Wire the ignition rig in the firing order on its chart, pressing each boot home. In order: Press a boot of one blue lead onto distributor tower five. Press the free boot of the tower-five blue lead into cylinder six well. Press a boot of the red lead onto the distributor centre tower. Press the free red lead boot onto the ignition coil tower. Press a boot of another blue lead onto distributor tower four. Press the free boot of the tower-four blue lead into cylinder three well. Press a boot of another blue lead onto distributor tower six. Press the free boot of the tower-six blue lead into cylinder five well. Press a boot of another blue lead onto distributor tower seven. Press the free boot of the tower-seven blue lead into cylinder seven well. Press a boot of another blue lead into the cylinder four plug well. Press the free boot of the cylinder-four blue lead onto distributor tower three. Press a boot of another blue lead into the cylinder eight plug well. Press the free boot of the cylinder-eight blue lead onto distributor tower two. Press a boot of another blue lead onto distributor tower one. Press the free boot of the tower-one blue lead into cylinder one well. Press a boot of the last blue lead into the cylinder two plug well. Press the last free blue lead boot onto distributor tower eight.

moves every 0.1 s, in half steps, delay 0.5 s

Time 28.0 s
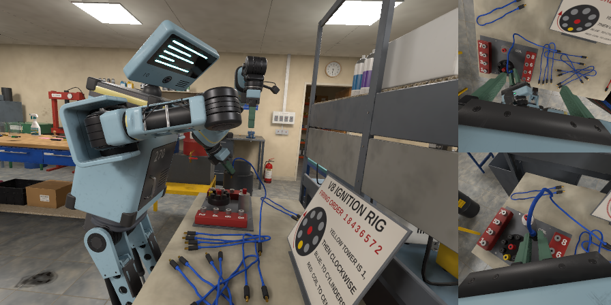C509 R503557490554575538559499419013e493493397 L519505462500600501491501400110e502482531

R503548503
R500528500e500516506
R499510498
hold
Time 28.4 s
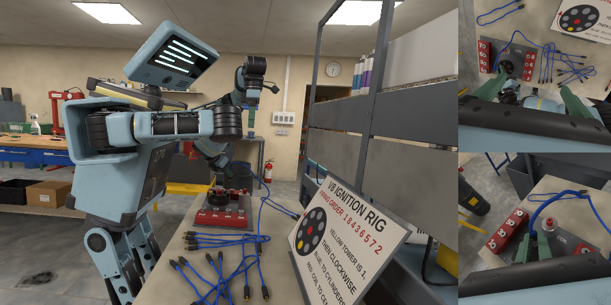C509 R502568507554570547566500425013e495503412 L519505463500600501491501400110e502482531

hold
hold
hold
hold
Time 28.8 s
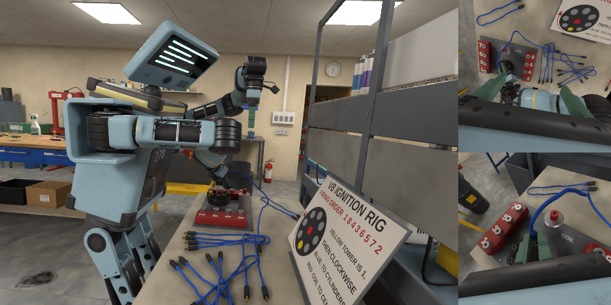C509 R502577509553570547566500425013e496511414 L519505462500600501491501400110e502482531

hold
R501500498
hold
R500500500
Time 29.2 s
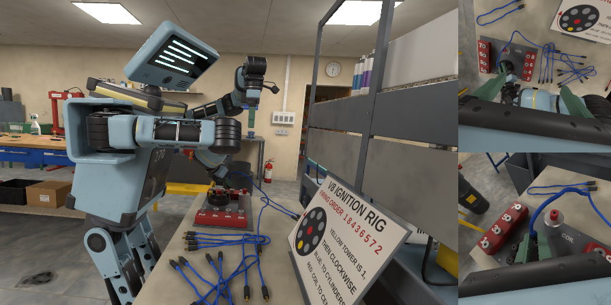C509 R502578509553570547566500425013e496511414 L519505462500600501491501400110e502482531

hold
hold
hold
hold
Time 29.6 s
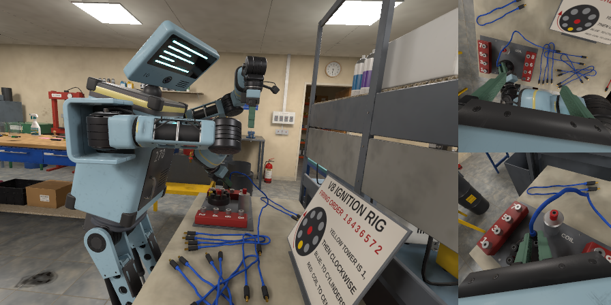C509 R502577509554570547566500425013e496511414 L519505463500600501491501400110e502482531

hold
hold
hold
hold
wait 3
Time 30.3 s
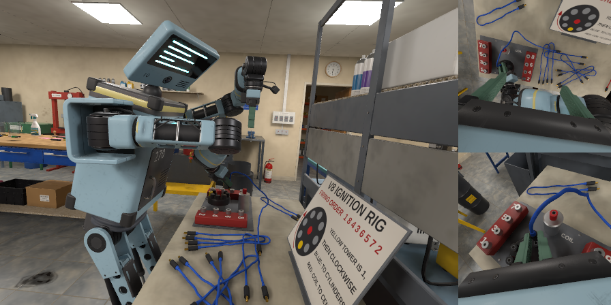C509 R502577508553570547566500425013e496511414 L519505462500600501491501400110e502482531

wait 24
R494506500
R487514499
R490518501
R496520501
R500520500
R500520500
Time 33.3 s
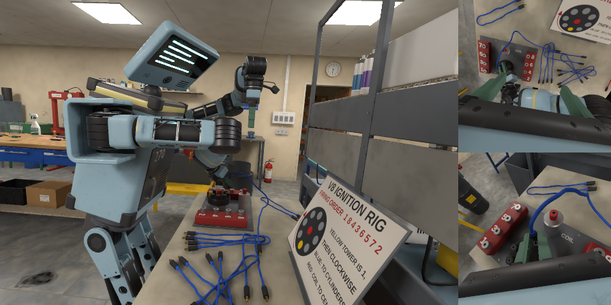C509 R502578508554570547566500425013e496511414 L519505462500600501491501400110e502482531

R500524500500500500500
R500526500e499512504
R500524500
hold
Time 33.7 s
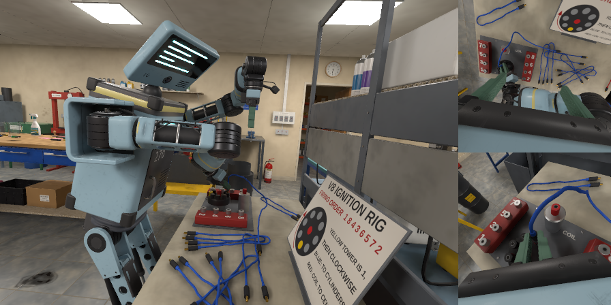C509 R500582509554570547566499425013e496514415 L519505462500600501491501400110e502482531

R500506500
R500498500
hold
R500496500
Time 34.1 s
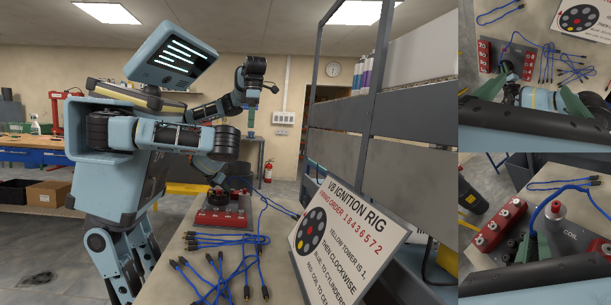C509 R500584508555569548566499425014e495516415 L519505462500600501491501400110e502482531

hold
hold
R500496500500500500510 L513528496501494502500e499498504
R498494499499500498508 L526556491501488504491e499496502
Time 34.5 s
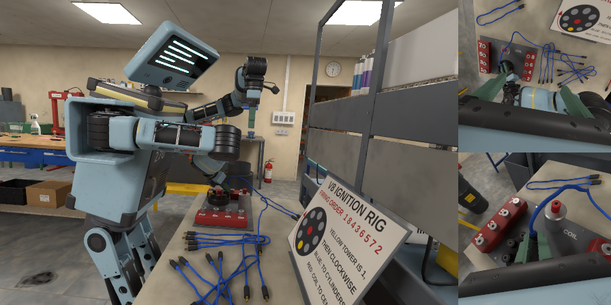C509 R500584509554570547566500425013e496516415 L519505463500600501491501400110e502482531

R489478489 L535564490500478506500e499498502
R481460483500500500500 L535562490498468509492e503508497
R481444483 L531558491499464511500
R482432486e500450484 L526556491499464511492
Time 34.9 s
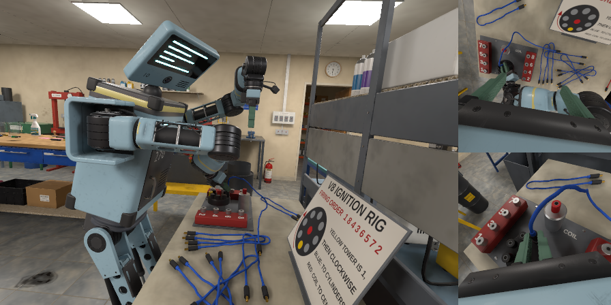C509 R500584509553570547566500425013e495516415 L519506462500600501491501400110e502482531

R489414489499500502500e496432485 L526552491496464509500
R495406489e492426479 L529556492496464509492
R499410473497500505500 L531564493496464509500
R503416451494500508500 L532562489496464509490
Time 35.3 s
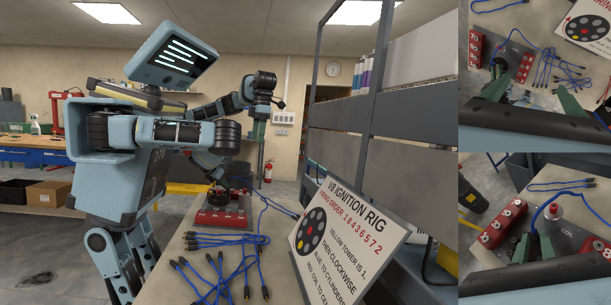C509 R498577506554570547566499425021e496512414 L526520460494600500511501401095e502482531

R504430431492498508500 L534568488494464510500
R502442416492498508500e471448409 L534572487494464508490
R502448410492498510500e462454401 L534574482494464508500
R502448410492498510500e456464400 L530574475492466508491
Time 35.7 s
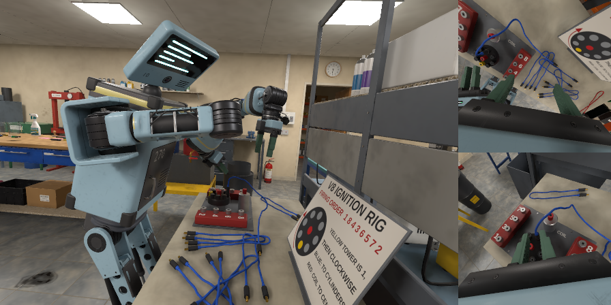C509 R496558503553571546566499425021e495499410 L533532459486599496538501407079e505489529

R504448410492498508500e449470404 L527574470490466509500
R504448410492498508500 L524570466490464507492
R502448410492500510500 L519564464489464505500
R502450410491500511500 L515564463489464505492
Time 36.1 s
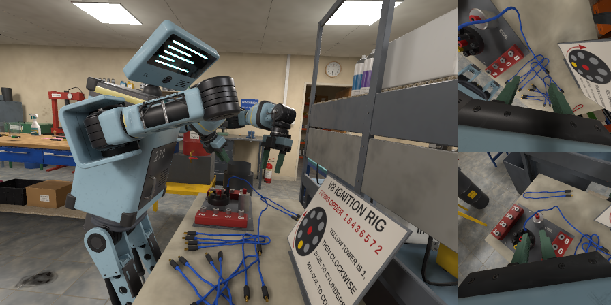C509 R496543487548577542567499426021e490486393 L540547456482597487562501421059e506499527

R504448408491498511500 L513556463489464505500
R505450407491498511500 L507550465489466505495
R505452407490500509500e441500444 L498544469488468503500
R507454407492500508500e443504451 L489540476490470503495
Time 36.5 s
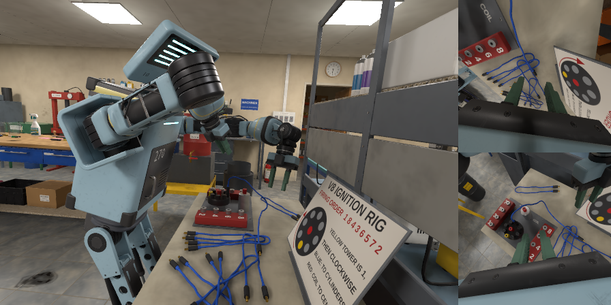C509 R497531467542582539568499427021e479479371 L546563449480595475581501441042e506509522

R511458406492500510500e450516454 L481536483490472501500
R516462402491498511500e454512463 L472530483490472501495
R520470401490498509500 L452536482490470501500
R522476400490500509500 L435542481490472501500
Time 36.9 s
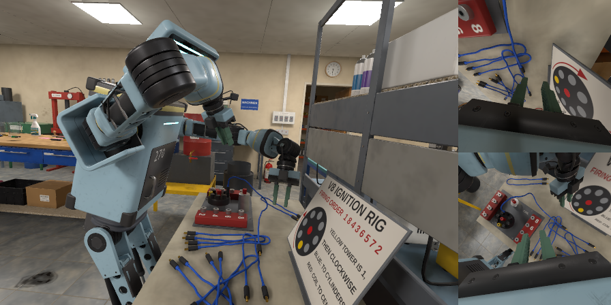C509 R498520447536587533569500428021e466479354 L548575441485591462593501464029e505518519

R526480399490500509500 L442548477492482500500
R530484398490500509500 L461552471
R531488396490500509500 L479554469
R531490396492500508500e485504492 L493546473
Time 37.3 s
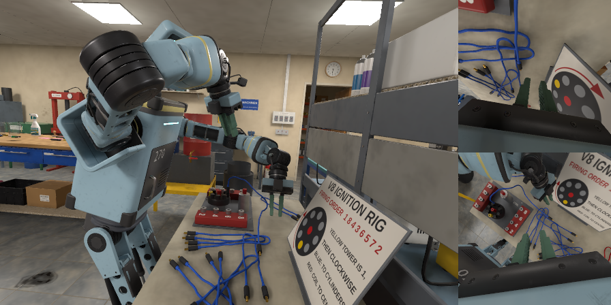C509 R502510424529592528570500429021e452482342 L540584436495588452599500489019e506524529

R532490400494500508500 L498526486
R530488405493500506500 L499508496
R524492423
R519496441
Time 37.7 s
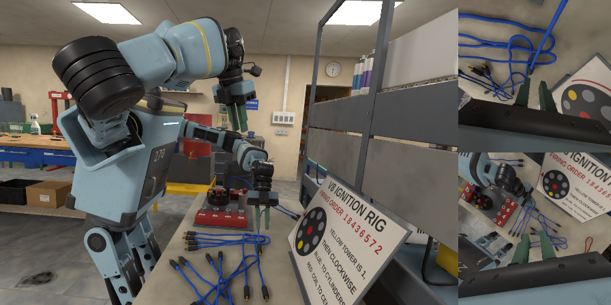C509 R507506405523594523570500429021e448485339 L531594431499586449600500497019e505528530

R511500466
hold
hold
hold
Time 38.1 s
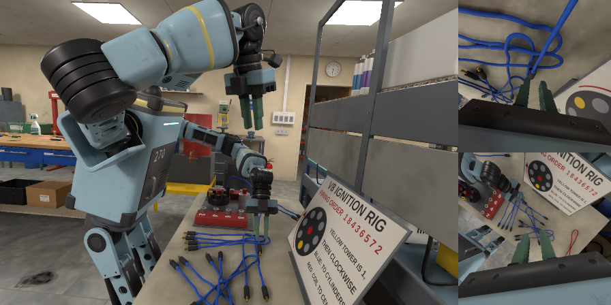C509 R513503384519596519571500430021e445486337 L530599428499586449600500497019e504531526

hold
L495518489500500500503
L490534480498502501500
L489538484
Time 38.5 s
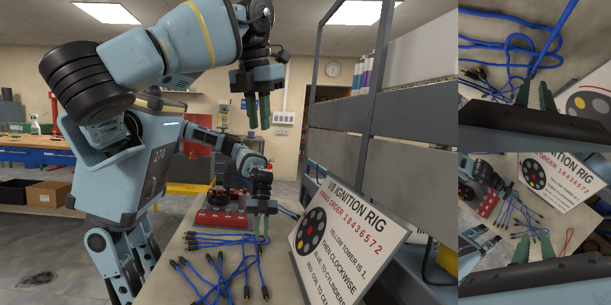C509 R515502378519596519571500429021e445487337 L530599428499586449600500497019e504531526

L497530497
L499516502
hold
L500502500
